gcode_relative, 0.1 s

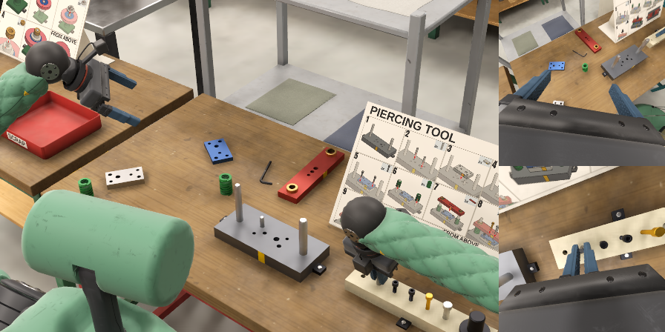R 646 -161 53, 32 -6 -95, -20 -98 0, 9. L 634 441 311, 60 -47 -65, -74 -64 -23, 110. Camera -406 -551 1149, 67 45 -59, 52 -85 -4

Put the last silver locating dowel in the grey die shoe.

T1 G91 G1 X0.3 Y0.2 Z12.7 A0.0 B0.0 C0.0 S0.0
